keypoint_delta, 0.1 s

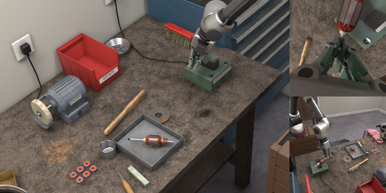R 67 1185 1453, -33 94 13, 87 35 -34, 7. Camera 2127, -7 68 73, 99 11 0

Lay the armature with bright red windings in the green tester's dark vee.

R501493502517505509503499508
